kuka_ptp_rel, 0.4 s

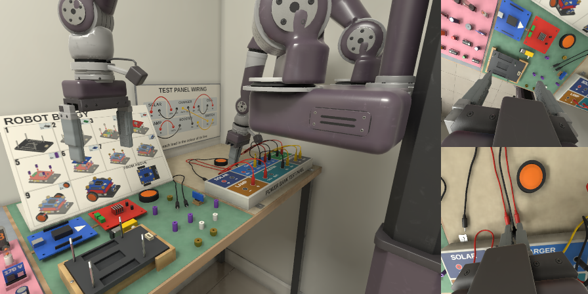R joints -12 36 60 73 0 -2 4, 437 -110 51, 22 4 -98, 13 -99 -2, 12. L joints 41 8 43 101 0 27 -23, 309 401 233, 1 0 -100, 30 -95 0, 94. Torso joints 829. Base. Camera -158 550 358, 68 -68 -27, -70 -71 1

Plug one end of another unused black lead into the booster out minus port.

R: PTP_REL {A1 -0.20, A2 -1.26, A3 -1.67, A4 5.66, A5 3.51, A6 -2.69, A7 -3.33}
R: GRIP(10.0)
L: PTP_REL {A1 -0.03, A2 -0.35, A3 2.60, A4 -1.82, A5 -0.01, A6 -0.43, A7 0.04}
SET_torso({t1 6.8})
